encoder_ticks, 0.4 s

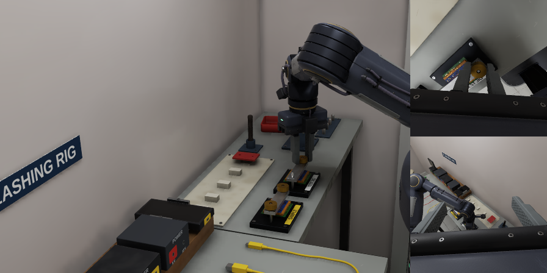R joints 40 -28 32 77 49 83 130, 326 -115 583, 59 70 -41, 77 -64 1, 110. L joints 22 47 58 111 -61 72 -160, 406 100 50, 0 1 -100, -72 -69 0, 25. Torso joints 424. Camera 69 1428 619, 38 -86 -35, -92 -39 -5
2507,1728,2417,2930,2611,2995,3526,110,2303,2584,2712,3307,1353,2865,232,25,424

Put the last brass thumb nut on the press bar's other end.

2508,1728,2418,2930,2611,2994,3526,110,2305,2587,2716,3306,1351,2869,199,40,425
